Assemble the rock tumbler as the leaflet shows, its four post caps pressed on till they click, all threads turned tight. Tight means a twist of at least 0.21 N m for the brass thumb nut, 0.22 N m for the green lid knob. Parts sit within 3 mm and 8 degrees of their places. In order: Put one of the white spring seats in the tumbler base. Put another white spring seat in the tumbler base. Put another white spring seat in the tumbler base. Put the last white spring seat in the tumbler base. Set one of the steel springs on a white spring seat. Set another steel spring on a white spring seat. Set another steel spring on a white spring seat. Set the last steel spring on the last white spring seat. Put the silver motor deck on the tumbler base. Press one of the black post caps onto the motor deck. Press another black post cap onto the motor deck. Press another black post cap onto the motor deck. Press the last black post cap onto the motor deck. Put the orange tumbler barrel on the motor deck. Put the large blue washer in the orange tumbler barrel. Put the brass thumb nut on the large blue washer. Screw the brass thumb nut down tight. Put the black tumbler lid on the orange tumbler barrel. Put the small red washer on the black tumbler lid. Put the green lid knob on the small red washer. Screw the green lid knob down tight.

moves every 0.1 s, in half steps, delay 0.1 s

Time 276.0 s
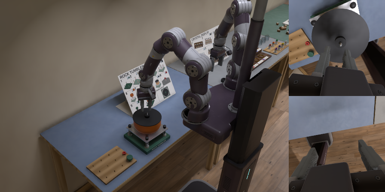C535 R611731664500600500570500571094e619620620 L497750573500600500599500516031e526634551

L431522424500530500500
L426528417500534500500
L427532420499536502500
L439538432498534504500
L453540445498532504500
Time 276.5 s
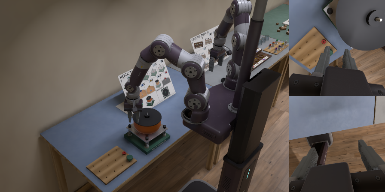C535 R611731664500600500570500571094e619620620 L481757556501600501599499490031e514639544

L466538460499524502500
L472542470499514502500
L473562472499508502500
L475582473499506502500
L483594479499506502500
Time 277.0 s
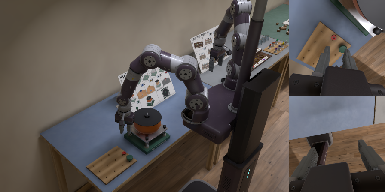C535 R611731664500600500570500571094e619620620 L471771545501600501596499471031e500653539

L492592490499506502500
L497570497
L503544499
L503518499
L503504499
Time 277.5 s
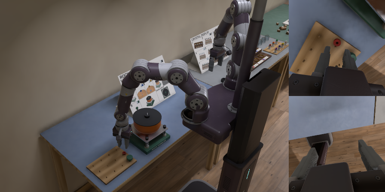C535 R611731664500600500570500571094e619620620 L469790543501600500595499468031e493667539

hold
L502498501500502500500
hold
hold
hold
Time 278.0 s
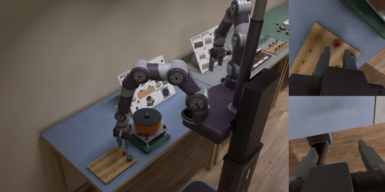C535 R611731664500600500570500571094e619620620 L469790543501600500594499467031e493667540

hold
hold
L503498499
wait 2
L503512499
L503528499
L502544501
L500552500
L500544500
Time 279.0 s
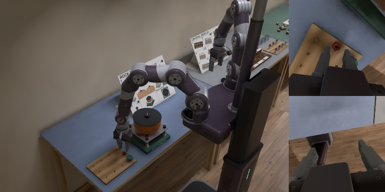C535 R611731664500600500570500571094e619620620 L469797544501600500594499467031e490674540

L503528499
L503512499
hold
hold
L500498500502500501484
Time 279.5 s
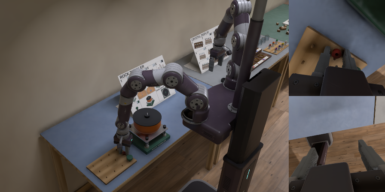C535 R611731664500600500570500571094e619620620 L469803543501600500594499467031e489678540

L500498500
L503498499500500500500
hold
L503498499500500500493
L501498498500500500504
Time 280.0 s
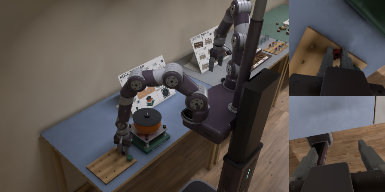C535 R611731664500600500570500571094e619620620 L469803544501600501595500467020e489678540

hold
hold
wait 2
L503486499
L503468499
L503442499
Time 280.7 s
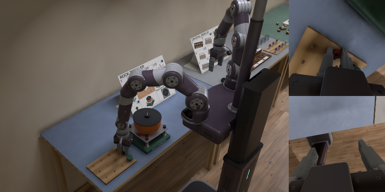C535 R611731664500600500570500571094e619620620 L469801543501600501595500467020e490675540

L503420499
L503400499
L504390500
L510388507
L519394515
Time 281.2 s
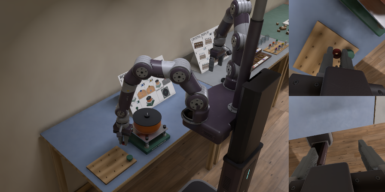C535 R611731664500600500570500571094e619620620 L469777544500600501595500467020e500654539

L533406533
L551418552
L565442565
L571462575
L574476578
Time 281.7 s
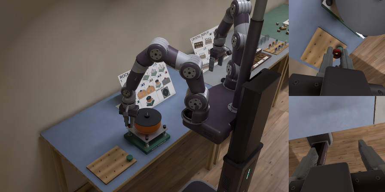C535 R611731664500600500570500571094e619620620 L481757556500600500595500467020e516638545

L576482579501500498500
L571484575
L564486567
L548490549
L530494529
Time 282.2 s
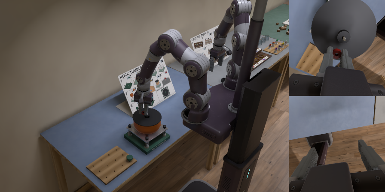C535 R611731664500600500570500571094e619620620 L497753574500600499595500467020e526635553

L516496514
hold
hold
hold
hold
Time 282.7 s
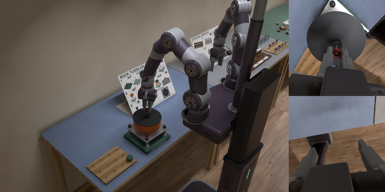C535 R611731664500600500570500571094e619620620 L501752578501600500595499467020e528634555

L500508500
L500518500
L498520499
L499516497
L501514498
L501510498
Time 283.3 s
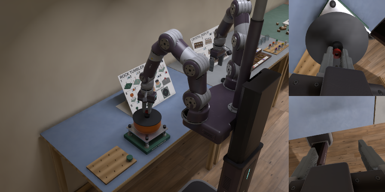C535 R611731664500600500570500571094e619620620 L501756578501600500595499467020e525637557

L501506498
hold
hold
hold
L500502500
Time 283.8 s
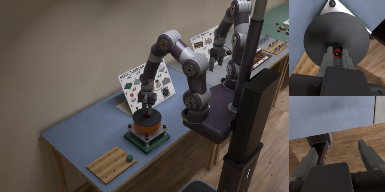C535 R611731664500600500570500571094e619620620 L501758578501600500595499467020e525638557

L500508500
L501510498
L501510498500500500512
hold
hold
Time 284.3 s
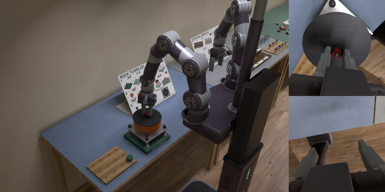C535 R611731664500600500570500571094e619620620 L501760578501600500595499467032e524639558

L501498498
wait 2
L501486498
L501470498500498500500
L500456496500492500500
L499450493500486500500
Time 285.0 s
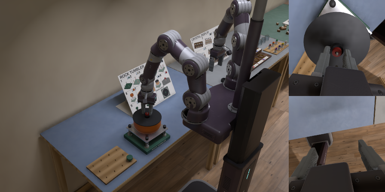C535 R611731664500600500570500571094e619620620 L501756578501600500595499468032e526636556

L497464488500484500500
L494486484500484500513
L488504474500480500500
L482514463500474500500
L477518450500468500500
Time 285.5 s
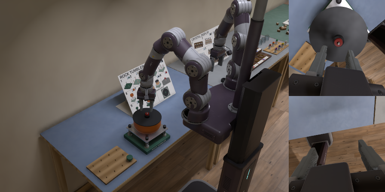C535 R611731664500600500570500571094e619620620 L499751574501600500599499485045e527633551

L472522441499464502500
L471524438499462502500
L471524438500462500500
L470524440500462500500
L469524439499460502500
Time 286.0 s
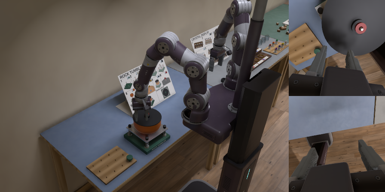C535 R611731664500600500570500571094e619620620 L491757559501600501598499518045e518637545

L471524438497460501500
L471524438497460501500
L473524444499462502500
L475522449499462502500
L480522458499462502500
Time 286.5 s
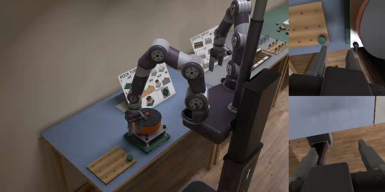C535 R611731664500600500570500571094e619620620 L484763545501600501587499549045e512641539

L485522466498464499500
L489520475498470499500
L491518481499478502500
L490532478499484502500
L487550472500488500500
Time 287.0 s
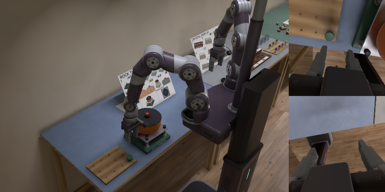C535 R611731664500600500570500571094e619620620 L480769537501600501569499572045e506646534

L487570472500488500500
L490580478499486502500
L494564489499488502500
L499540497499492502500
L502518501
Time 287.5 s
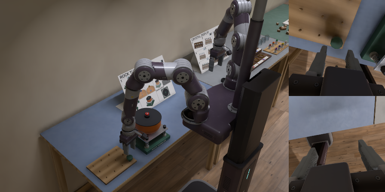C535 R611731664500600500570500571094e619620620 L477786531501600501560499580045e496661530

hold
hold
L501498498
hold
L500500500500496500500
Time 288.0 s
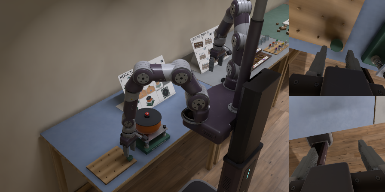C535 R611731664500600500570500571094e619620620 L477789531500600500559500581045e495663530

L502502501500492500500
L502506501500484500500
L501508498500476500500
L501512498500470500500
L500512500502468501500
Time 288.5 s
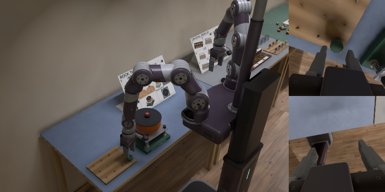C535 R611731664500600500570500571094e619620620 L477790531500600500549500587045e494665531

L500512500500470500500
L503514499500476500500
L502524501
L503534499500496500500
L501530498
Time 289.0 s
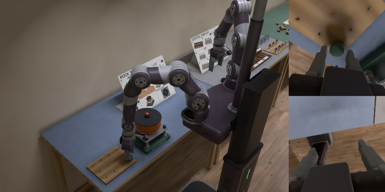C535 R611731664500600500570500571094e619620620 L477796531501600500528499596045e492671531

L500520500
L502510501
hold
hold
L501498498500500500483
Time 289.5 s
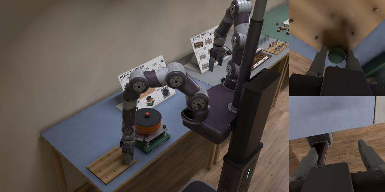C535 R611731664500600500570500571094e619620620 L477800531501600500528500596045e491674531

L501498498
hold
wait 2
L502498501500500500490
hold
hold
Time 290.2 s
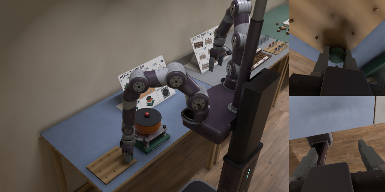C535 R611731664500600500570500571094e619620620 L477800531501600500528500596034e491674531

hold
L501486498
L501468498
L503442499499498502500
L504420500500496500500
